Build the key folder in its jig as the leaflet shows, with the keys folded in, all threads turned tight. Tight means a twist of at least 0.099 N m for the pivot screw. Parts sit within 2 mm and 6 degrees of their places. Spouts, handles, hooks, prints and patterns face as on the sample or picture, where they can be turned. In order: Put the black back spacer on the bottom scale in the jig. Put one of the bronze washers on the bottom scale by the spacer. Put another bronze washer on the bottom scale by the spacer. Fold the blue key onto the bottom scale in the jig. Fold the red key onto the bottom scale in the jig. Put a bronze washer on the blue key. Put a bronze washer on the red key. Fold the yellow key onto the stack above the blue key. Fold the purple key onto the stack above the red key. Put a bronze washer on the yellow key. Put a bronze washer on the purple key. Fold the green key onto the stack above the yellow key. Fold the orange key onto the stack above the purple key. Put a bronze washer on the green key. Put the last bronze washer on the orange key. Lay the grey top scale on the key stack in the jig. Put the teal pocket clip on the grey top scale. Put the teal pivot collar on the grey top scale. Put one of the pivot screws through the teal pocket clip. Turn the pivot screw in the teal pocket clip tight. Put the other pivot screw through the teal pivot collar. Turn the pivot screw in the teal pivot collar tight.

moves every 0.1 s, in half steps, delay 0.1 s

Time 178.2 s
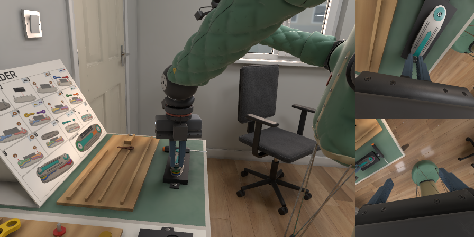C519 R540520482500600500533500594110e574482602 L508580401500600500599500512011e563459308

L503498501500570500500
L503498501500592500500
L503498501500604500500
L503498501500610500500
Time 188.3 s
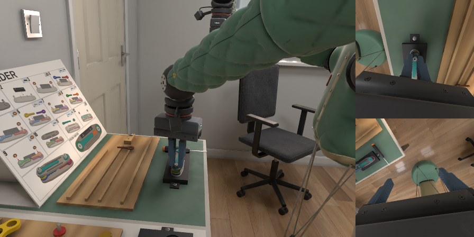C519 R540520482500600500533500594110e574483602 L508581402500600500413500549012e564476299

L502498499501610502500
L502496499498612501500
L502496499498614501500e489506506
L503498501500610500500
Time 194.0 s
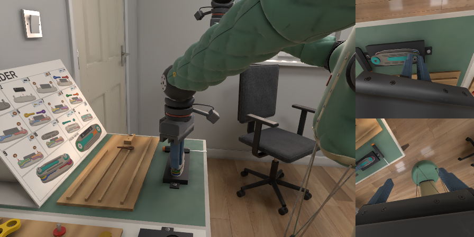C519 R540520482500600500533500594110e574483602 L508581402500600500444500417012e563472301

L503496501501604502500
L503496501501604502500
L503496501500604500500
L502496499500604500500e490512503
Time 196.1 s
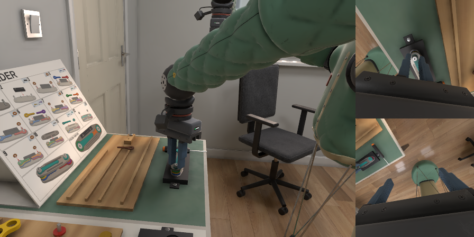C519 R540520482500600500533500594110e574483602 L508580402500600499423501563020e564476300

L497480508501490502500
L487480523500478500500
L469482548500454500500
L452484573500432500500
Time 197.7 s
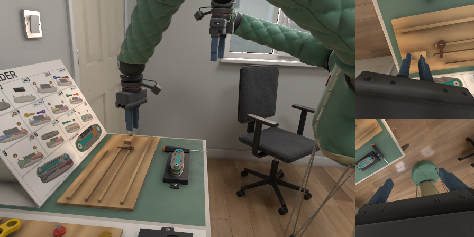C519 R540520482500600500533500594110e574482601 L468578457500600499464499407020e523457363

hold
hold
hold
hold
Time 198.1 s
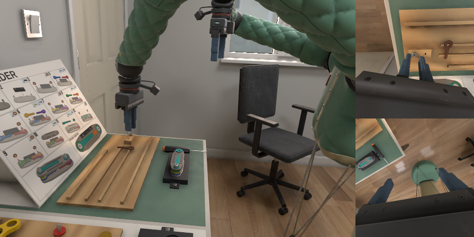C519 R540519482500600500533500594110e574482601 L467579458500600500468500405020e522458363

hold
hold
hold
hold
L503496501500494500500
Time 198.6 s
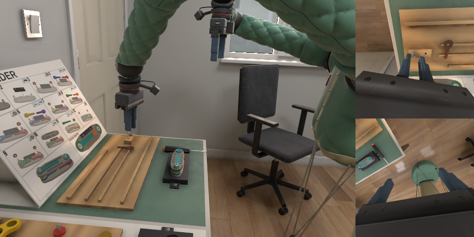C519 R540520482500600500533500594110e574482601 L467579458500600500468500405020e522458363

L503496501500482500500
L503498501500458500500e490512512
L503498501500434500500e488524502
L503500501500418500500
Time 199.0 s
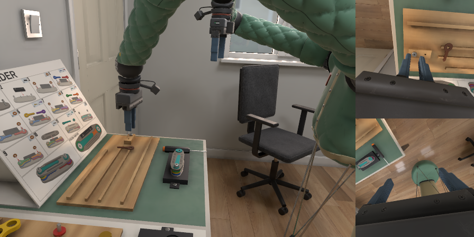C519 R540520482500600500533500594110e574482601 L467579458500600500489500401020e522459363

L503500501500412500500e489514510
L504498503500412500500e489518508
L503500501500422500500
L503500501501444502500
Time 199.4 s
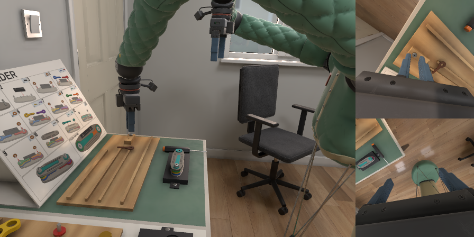C519 R540520482500600500533500594110e574482601 L467580458500600500548500412020e522459363

L503500501501468502500
L503506501500488500500
L503514501
L503516501
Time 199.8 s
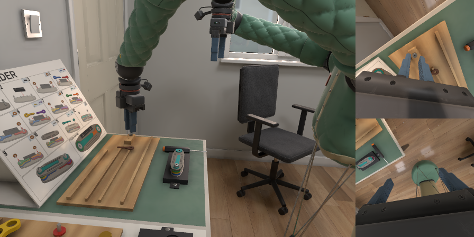C519 R540519482500600500533500594110e574482601 L467581458500600500566500425020e522458365

L503512501
L503506501
L503502501500500500480
hold
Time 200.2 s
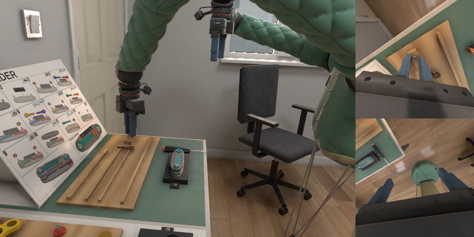C519 R540520482500600500533500594110e574482601 L467584458500600500566500424020e521459365

hold
hold
L503494501
L503486501
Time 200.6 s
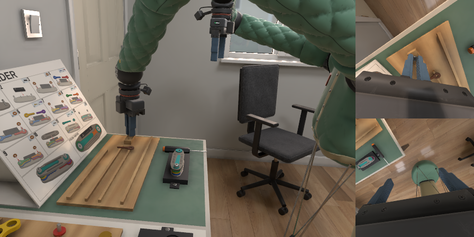C519 R540519482500600500533500594110e574482601 L467584458500600500566500425011e521459365

L504474500
L511464494498496501500e503500492
L520458487498490501500e509492484
L542460469500478500500e521486466
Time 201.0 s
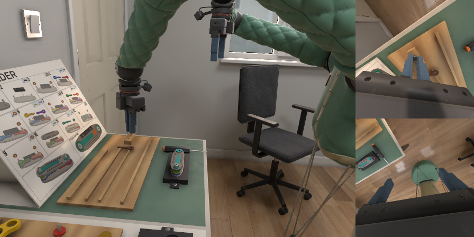C519 R540520482500600500533500594110e574482601 L468579457500600500567500426011e524456362

L565464452500466500500e527502436
L577474444500458500500e531508425
L580484442500456500500e533500438
L582492441499454498500
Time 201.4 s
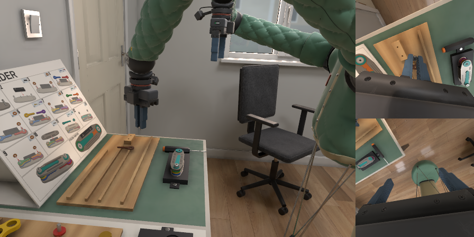C519 R540519482500600500533500594110e574482601 L481573447499600500583501445011e532454347

L582498441499456498500
L580500442499456498500
L582502441500456500500
L575506445500458500500
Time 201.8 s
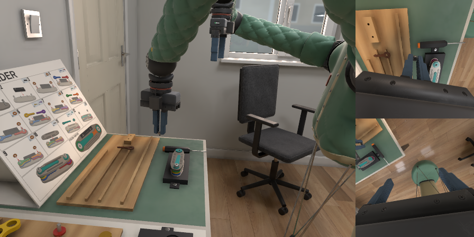C519 R540520482500600500533500594110e574482602 L498573435500600500597500474011e543451334

L564508450500464500500e531486472
L542508469499476498500
L520508487497490499500
L508506498
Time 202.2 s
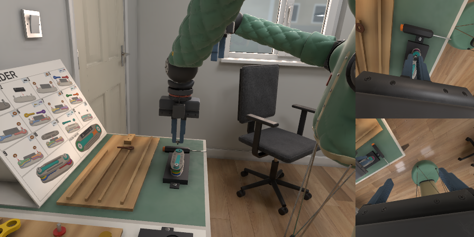C519 R540519482500600500533500594110e574482602 L509575426500600500600500496011e548448329

hold
hold
hold
hold
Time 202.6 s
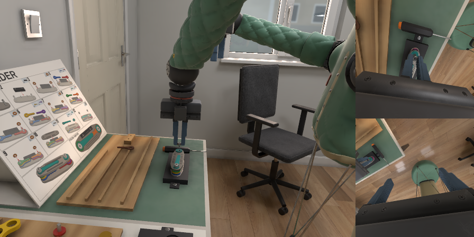C519 R540520482500600500533500594110e574482601 L509576426500600500600500497011e548448329

L504498498
L503500496
hold
L503502501
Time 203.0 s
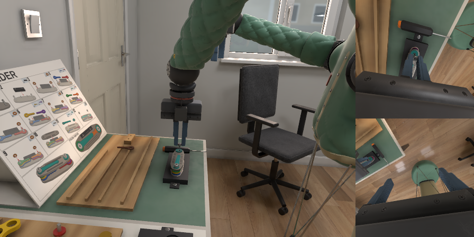C519 R540520482500600500533500594110e574482602 L509577425500600500600500497011e548449329

L503504501
L503506501
L503508501
L503508501
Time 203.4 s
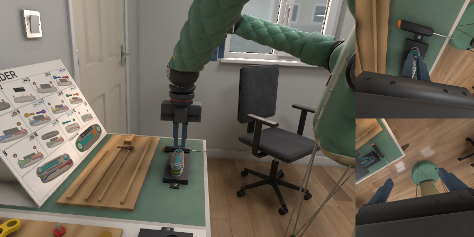C519 R540520482500600500533500594110e574482602 L509578425500600500600500497011e547449330

L503508501
L503496501
hold
hold
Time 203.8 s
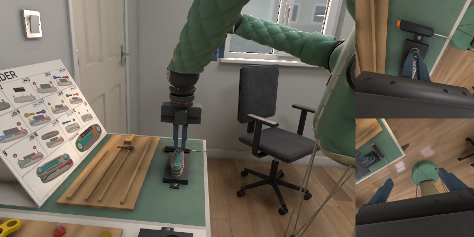C519 R540520482500600500533500594110e574482601 L510579425500600500600500497011e547449330

hold
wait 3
L502498499
L502500499
L503502501
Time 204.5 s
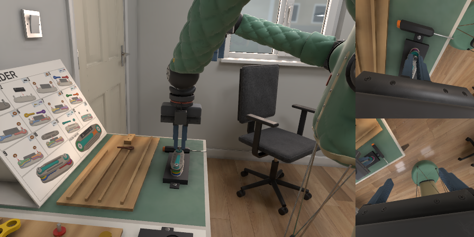C519 R540519482500600500533500594110e574482602 L509579425500600500600500496011e547449330

hold
hold
L503500501
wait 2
L505500502
L504500500
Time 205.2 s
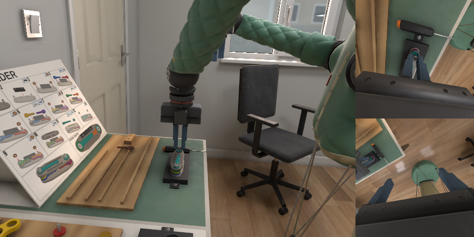C519 R540520482500600500533500594110e574482602 L509579425500600500600500497011e547449330

L501500497
L501500497500498500500
L500500500
L501500502
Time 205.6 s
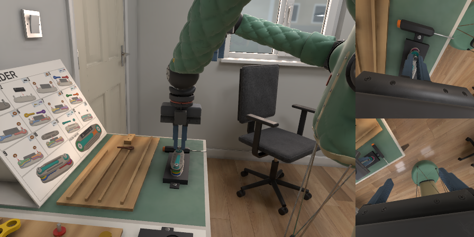C519 R540519482500600500533500594110e574482601 L509579425500600500600500497011e547450329

L500500504
hold
L505500504
L506500503
